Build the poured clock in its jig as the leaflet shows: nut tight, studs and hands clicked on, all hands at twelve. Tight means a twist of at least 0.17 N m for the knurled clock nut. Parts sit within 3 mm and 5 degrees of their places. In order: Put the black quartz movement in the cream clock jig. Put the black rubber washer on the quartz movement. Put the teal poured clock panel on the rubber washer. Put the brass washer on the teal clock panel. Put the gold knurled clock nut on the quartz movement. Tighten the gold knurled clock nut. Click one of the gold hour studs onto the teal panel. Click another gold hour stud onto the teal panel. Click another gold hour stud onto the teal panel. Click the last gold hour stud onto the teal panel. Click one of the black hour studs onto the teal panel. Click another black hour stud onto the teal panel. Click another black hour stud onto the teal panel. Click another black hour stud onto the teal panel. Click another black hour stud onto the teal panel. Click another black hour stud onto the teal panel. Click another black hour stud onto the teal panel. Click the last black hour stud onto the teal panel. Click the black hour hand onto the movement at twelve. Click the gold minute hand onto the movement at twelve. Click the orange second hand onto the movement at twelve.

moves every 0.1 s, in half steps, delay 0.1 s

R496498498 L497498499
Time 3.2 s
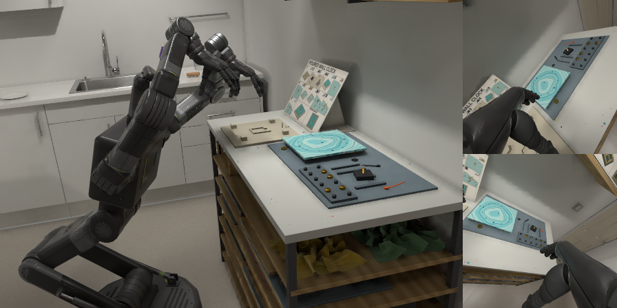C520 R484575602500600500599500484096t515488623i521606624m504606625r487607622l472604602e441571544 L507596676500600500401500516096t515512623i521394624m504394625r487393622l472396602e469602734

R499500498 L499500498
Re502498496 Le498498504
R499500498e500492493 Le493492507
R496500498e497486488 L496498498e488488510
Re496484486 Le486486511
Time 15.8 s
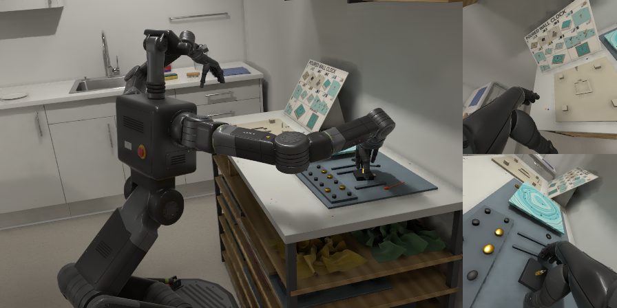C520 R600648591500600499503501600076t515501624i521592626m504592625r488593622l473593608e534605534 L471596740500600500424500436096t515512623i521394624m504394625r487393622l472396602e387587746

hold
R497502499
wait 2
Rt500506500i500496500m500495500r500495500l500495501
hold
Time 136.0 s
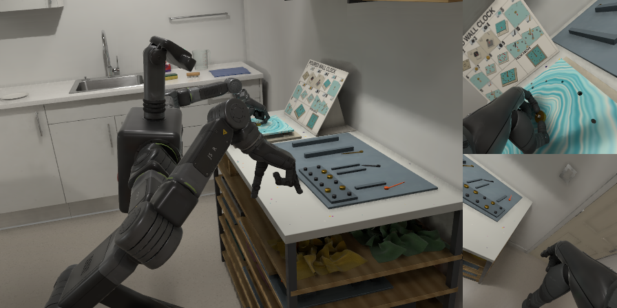C520 R520610483500600501600500509065t515491624i515599626m507544574r490540566l479539560e456599424 L520647732500600500402500482009t518471607i518437608m507455563r490457556l478458551e425604698

L503498498500584500500
L502498496500576500500e568478501
L502498496502560499500
L502498496502540499500
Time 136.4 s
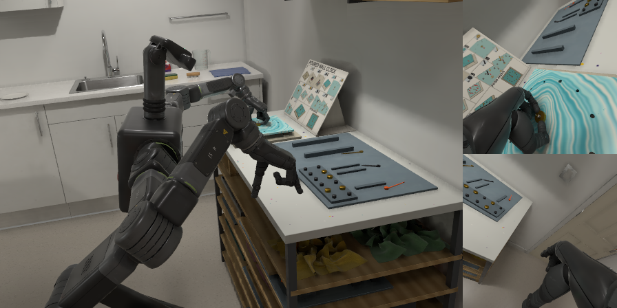C520 R520609484500600501600500509065t515491624i515599626m507544574r490540566l479539560e455599424 L520647732500600499408500539009t518471607i518437608m507455563r490457556l478458551e437601699

L502498496500520500500
L502498496500508500500
Lt501491496i501510496
L501498497t501490495i502510495
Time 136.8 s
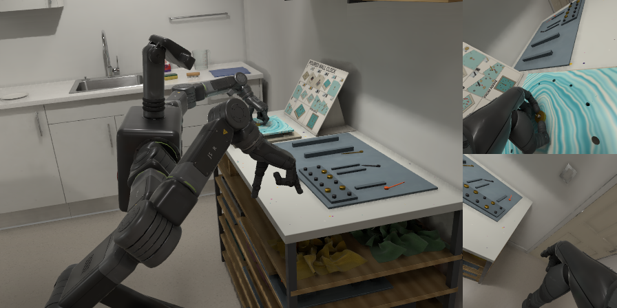C520 R520610484500600500600500509065t515491624i515599626m507544574r490540566l479539560e455598424 L520647732500600500414501552009t518471607i518437608m507455563r490457556l478458551e443599698

Lt501493497i501508497
L501498497500496500500t501497499i501503499
L501498497500492500500t500501500i500499500
L502498499500482500500t500502500
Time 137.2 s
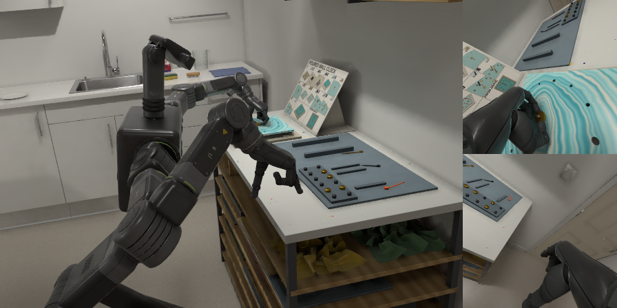C520 R520610484500600501600500509065t515491624i515599626m507544574r490540566l479539560e455598424 L520647732500600499414501550010t517471607i518437608m507455563r490457556l478458551e443599698

L502498499500470500500t500503500i500498500
L500498500501450502500t500503500i500497500
L497498499501432502500
L497498499502422499500m500500501
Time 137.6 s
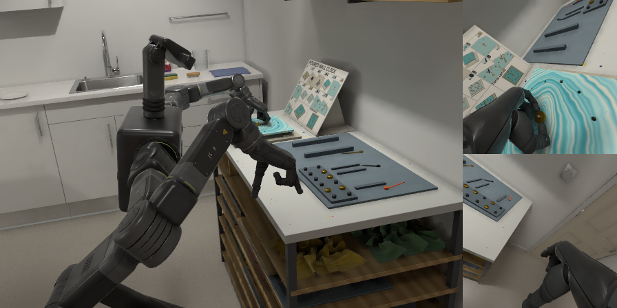C520 R520610484500600501600500509065t515491624i515599626m507544574r490540566l479539560e455598424 L520647732499600499403499524014t517474607i518434608m507455563r490457556l478458551e436600699

L497496499502416499500t500499500i499499500m500501505r500502503l500501501
L499496498500414500500m500500506r500502506l500502505
L501498497499414498500m500500506r500501505l500501504
L499498498502414499500m500500506r500500503l501501506
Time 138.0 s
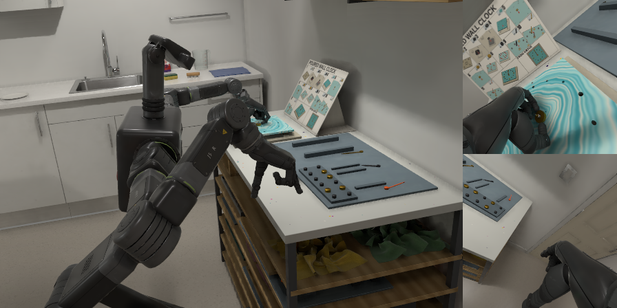C520 R520610483500600501600500509065t515491624i515599626m507544574r490540566l479539560e455598424 L520647732500600500406500465015t517474607i517433608m507456568r490459560l478460554e425602698

L499500498500410500500m500501505r500500502
L500498500500406500500r500500502l501501504
L500498500500400500500r500500502l500500502
L499498498501396502500r500500502
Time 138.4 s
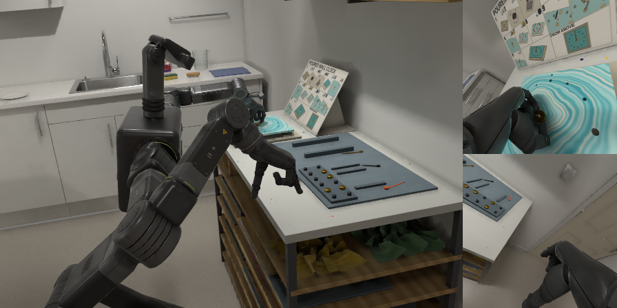C520 R520610483500600501600500509065t515491624i515599626m507544574r490540566l479539560e455598424 L519647732501600500447500415014t517474607i517433608m507457574r490459563l479461558e426601698

L500500496501396502500m500500501r500500502l500500501
L500500496499392503500e596486497
L501498497499392503500
L501496497499396503500t500500499r500501501
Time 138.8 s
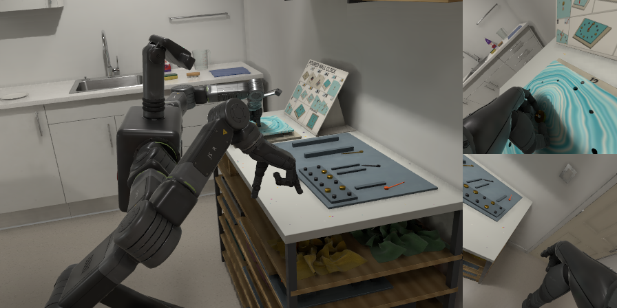C520 R520610483500600500600500509065t515491624i515599626m507544574r490540566l479539560e455598424 L519647732501600500521500402014t517474607i517432608m507457574r490459565l478461560e442600698

L500500496499406503500
L500498496499418503500e580492477
L500498496498438501500
L500498496500458500500
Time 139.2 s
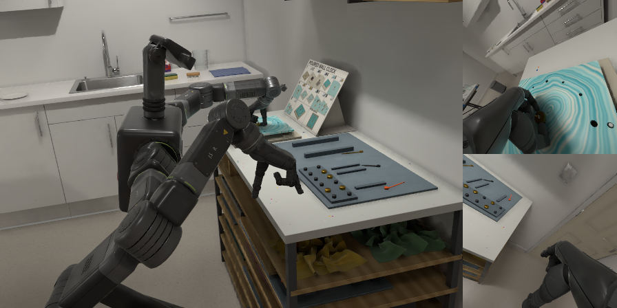C520 R520610483500600501600500509065t515491624i515599626m507544574r490540566l479539560e455598424 L519647731500600500576500435014t517474606i517432608m507457574r490460566l478461560e461598694

L499498498500478500500
hold
hold
hold
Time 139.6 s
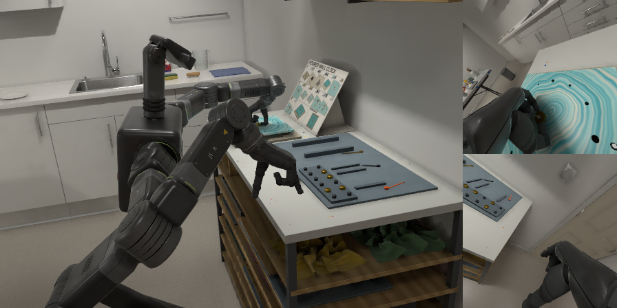C520 R520610483500600501600500509065t515491624i515599626m507544574r490540566l479539560e455598424 L519647731500600500584500446014t517474606i517432608m507457574r490460566l478461560e466598692

L499498498t501495501i501505500
hold
Lt500496500i501505500
Lt500501499i500501499
Lt500498498i501504498m500500499r500500499l501500499
Lt500494497i501508496m500500497r500500497l501500497
Lt501490496i502510495
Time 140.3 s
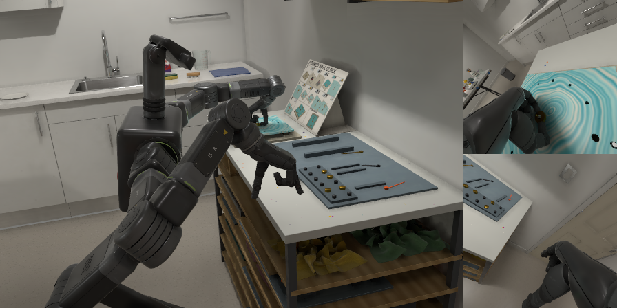C520 R520610483500600501600500509065t515491624i515599626m507544574r490540566l479539560e455598424 L519647731500600500584500446011t518472606i518436608m507457574r490460566l479461560e466598692

Lm500500497r500500497
L497498499500506500500t501489496i502510496m500500497r500500497l501500497
L498498501500518500500m500500497
L498498501500536500500i501511495m500500497r500500497
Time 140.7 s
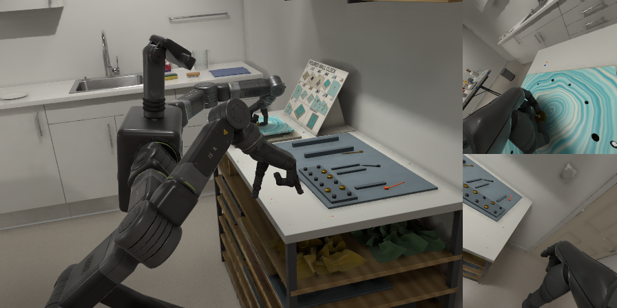C520 R520610483500600501600500509065t515491624i515599626m507544574r490540566l479539560e455598424 L519647731500600500583500445009t518471606i518437608m507457570r490460562l479461556e466598692

L498500501500556500500m500500497r500499497l500500498
L498500501500576500500
L498500504500592500500m500500497r500499498l500499498
L499500503500602500500
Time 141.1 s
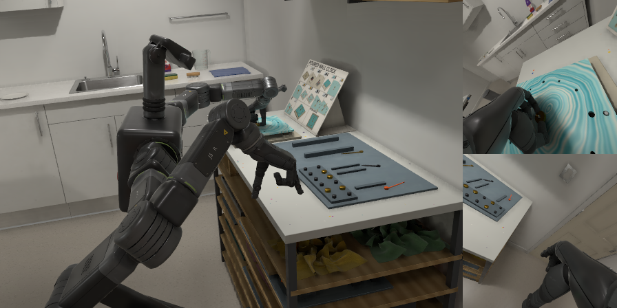C520 R520610483500600501600500509065t515491624i515599626m507544574r490540566l479539560e455598424 L519647731500600500556500417009t517471607i518437608m507457567r490460559l479461553e456599696

L499500503500606500500m500500497r500499498
L499500503500606500500m500499498l500499499
L501500502500606500500
L501500502502604499500
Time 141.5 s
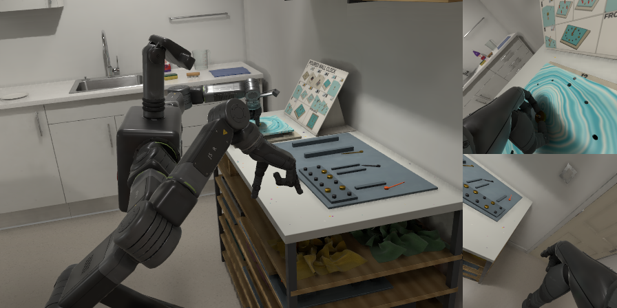C520 R520610483500600501600500509065t515491624i515599626m507544574r490540566l479539560e455598424 L519647732500600500485500401009t518471607i518437608m507456564r490459557l479460552e436601699

L503500501502600499500m500499499r499499499l500499499
L502500499499596498500e460508497
L502500499499592498500
L502500499499588498500
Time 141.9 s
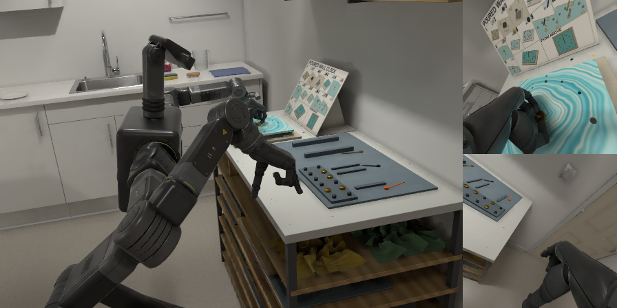C520 R520610483500600501600500509065t515491624i515599626m507544574r490540566l479539560e455599424 L519647732500600500423500437010t517470607i518437608m507455562r490458556l478458551e424602698

L502500499502586499500
L503500498502584499500
L503500498500584500500
L503500498497582499500
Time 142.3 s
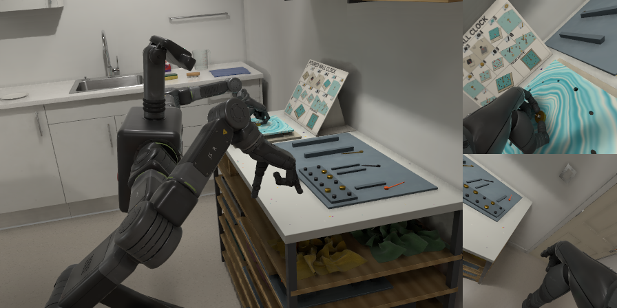C520 R520610483500600501600500509065t515491624i515599626m507544574r490540566l479539560e455599424 L520647732500600500400500494010t517471607i518437608m507455562r490458556l478458551e427602698

L502500496499574498500e568486501
L502498496501556497500
L501498497500536500500
L501498497500518500500
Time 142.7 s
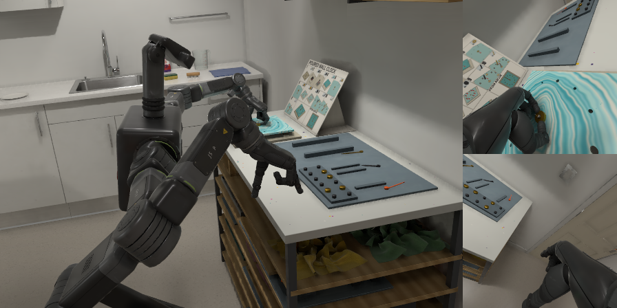C520 R520609484500600500600500509065t515491624i515599626m507544574r490540566l479539560e455598424 L520647732501600500410501544010t517470607i518437608m507455562r490458556l478458551e440600698

hold
hold
L501498497500496500500t501491496i502510495r500499500
L501500497501492502500t501496498i501505498
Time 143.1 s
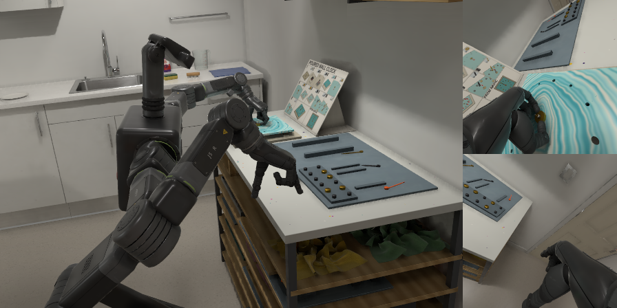C520 R520610484500600500600500509065t515491624i515599626m507544574r490540566l479539560e455598424 L520647732501600500414501551010t517470607i518437608m507455562r490458556l478458551e442600698

L499498498500482500500t500501500i500500501r500501500
L499498498500470500500i500499500r500501500
L500500500500452500500t500502500i499498500
L498498501500434500500t500503500i499498499
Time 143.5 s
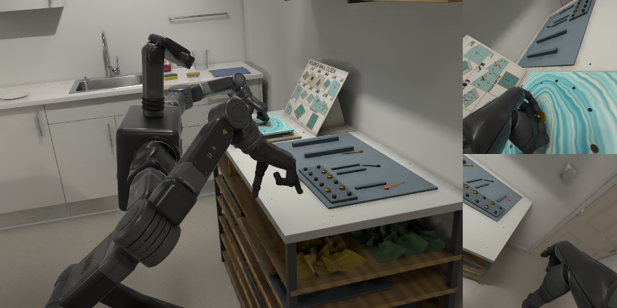C520 R520610483500600501600500509065t515491624i515599626m507544574r490540566l479539560e455598424 L520647732500600500408500540011t517471607i518436609m507455562r490458556l478458551e438600698

L497498499500422500500t500504501i499497500
L499498498502418499500t500502500
L499496498502418499500i500498500
L499498498499416498500m500500501
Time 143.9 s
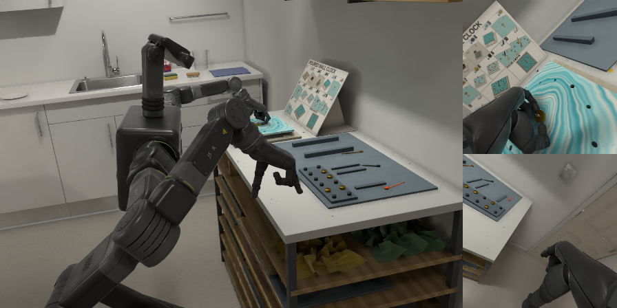C520 R520610483500600501600500509065t515491624i515599626m507544574r490540566l479539560e455598424 L520647732500600500401500489016t517475607i517433608m507455562r490458556l478458551e426601698

L499498498499416498500t500499500m500501504r500500503l500501501
L499498498500412500500m500501506r500501504l501502505
L501498497500406500500i500501499m500500506r500501508l500501504
L501498497500400500500m500500506r500501506l501502504
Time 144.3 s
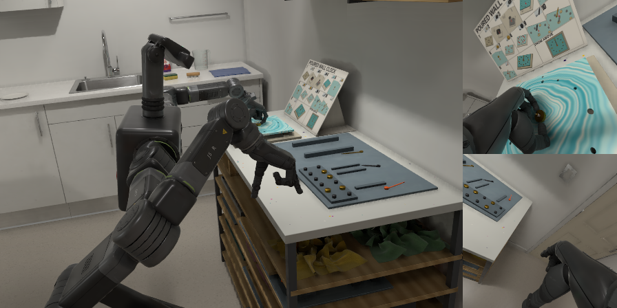C520 R520610483500600501600500509065t515491624i515599626m507544574r490540566l479539560e455598424 L519647732500600500426500433015t517474607i517432608m507456566r490459558l478459552e424600698

L502498499501396502500m500500505l501502503
L501498497501394502500m500501504r500500502l501501503
L501500497499394503500m500501503r500500502e596498497
L501500497499394503500
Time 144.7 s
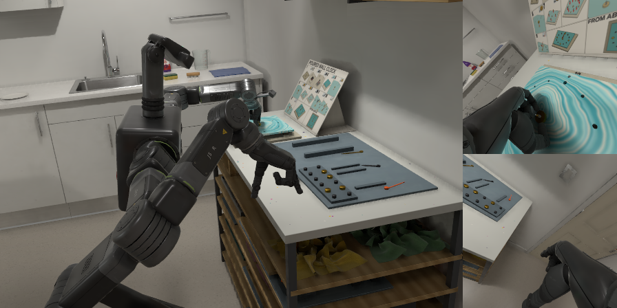C520 R520610483500600500600500509065t515491624i515599626m507544574r490540566l479539560e455598424 L519647732501600500490500400014t517474607i517432608m507456573r490460564l479462557e437601699

L501496497499396503500l500500502
L498500494499404503500
L500498493498416501500
L500498496498436501500t501500499e563494480
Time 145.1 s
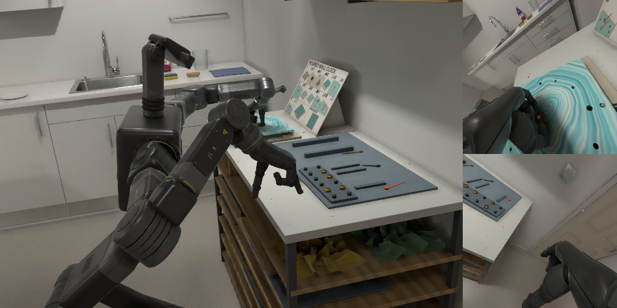C520 R520610483500600501600500509065t515491624i515599626m507544574r490540566l479539560e455598424 L519647731501600501560500420014t517474607i517432608m507457574r490460566l479461559e456601696

L499498498499456503500e544484483
L499496498501476502500
L499498498500492500500
L500498500
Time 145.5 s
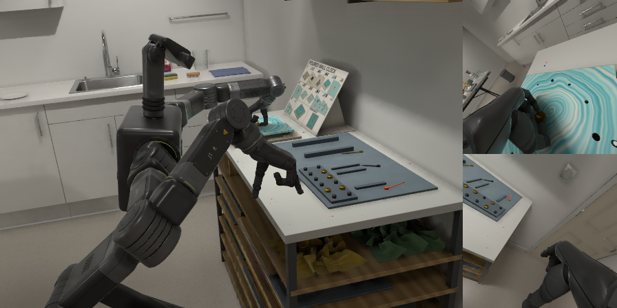C520 R520610483500600501600500509065t515491624i515599626m507544574r490540566l479539560e455598424 L519647731500600501584501445014t518474606i517432608m507457574r490460566l479461560e466599692

hold
Lt500499500i500501500
Lt500495500i501505500
L499498498
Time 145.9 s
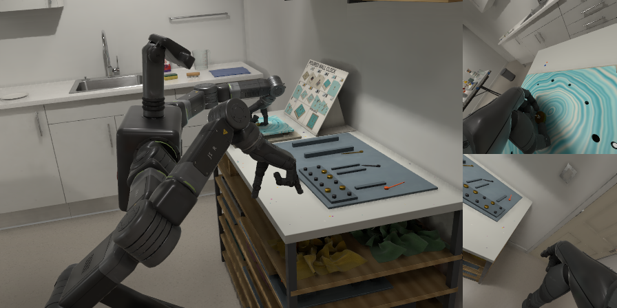C520 R520610483500600501600500509065t515491624i515599626m507544574r490540566l479539560e455598424 L519647731500600500584500446014t518474606i517433608m507457574r490460566l479461560e466599692

Lt500498500i501505500
Lt500501500i500501500
Lt500497498i500504498m500500498r500500499l500500499
Lt500492497i501507496m500500497r500500497l501500497
Lt500490496i501509495m500500497
Lm500500497r500500497l501499497
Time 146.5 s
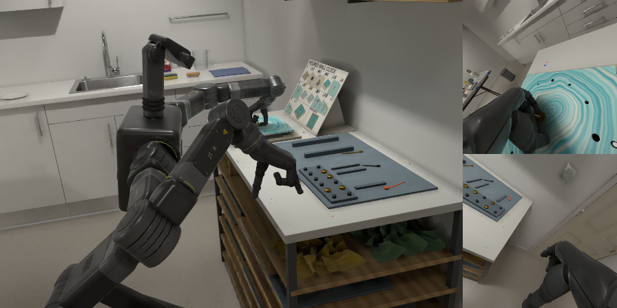C520 R520610483500600501600500509065t515491624i515599626m507544574r490540566l479539560e455598424 L519647731500600500584500446010t518472606i518437607m507457573r490460565l479461559e466599692

L497498499500510500500t500492497i501508497m500500497r500500497l501499497
L497498499500524500500t500494498i501506498m500500497
L497498502500544500500t500493497i501507497m500500497r500500497l500500498
L497498502500564500500t501492496i502508496m500500497r500499497l500500498
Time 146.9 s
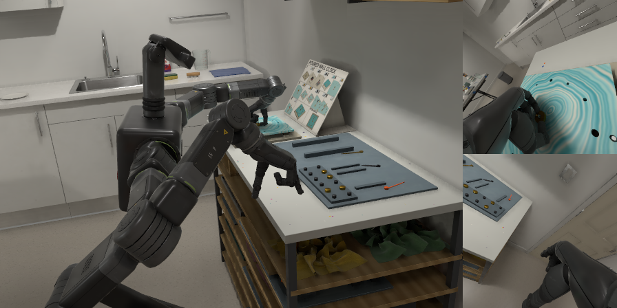C520 R520610483500600501600500509065t515491624i515599626m507544574r490540566l479539560e455598424 L519647731500600500579500439009t517471607i518437608m507457569r490460561l479460555e464599693

L497500502500584500500t501491496i502509496m500500497l500500498
L498500504500598500500t501490495i502510495m500500497r500499497l500499498
L498500504500604500500
L500500504500606500500m500499498r500499498l500499499
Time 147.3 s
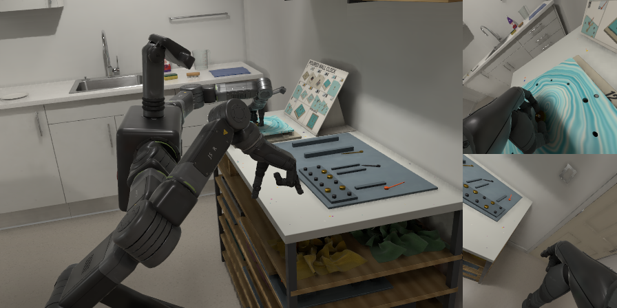C520 R520610483500600501600500509065t515491624i515599626m507544574r490540566l479539560e455598424 L519647731500600500534500406009t517471607i518437608m507457565r490459558l479460552e449600697

L500500504500606500500l500499499
L502500503501606497500
L501500502499602498500m500499499r499499499
L501500502499598498500
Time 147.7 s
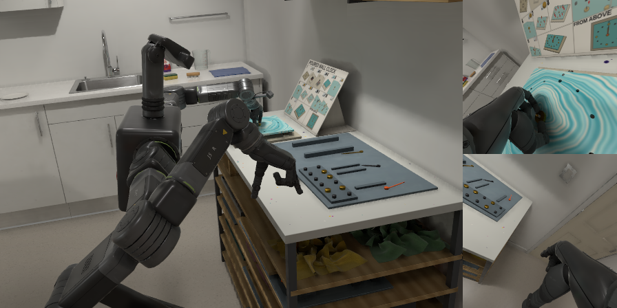C520 R520610483500600501600500509065t515491624i515599626m507544574r490540566l479539560e455598424 L519647732500600500459500409009t517471607i518437608m507456563r490458556l478459551e430600698

L503500501501592497500e467506497
L503500501501588497500
L504498500500586500500
L504500500500586500500
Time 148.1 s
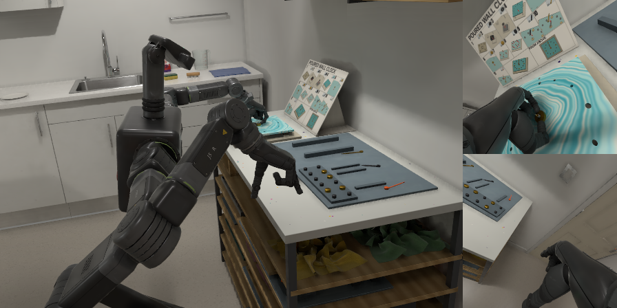C520 R520610483500600501600500509065t515491624i515599626m507544574r490540566l479539560e455598424 L519647732500600500410500456010t517470606i518436608m507455563r490458556l478458551e423601698

L503500498499586498500
L503500498501582497500
L503498498502580499500e564490504
L503498498500568500500
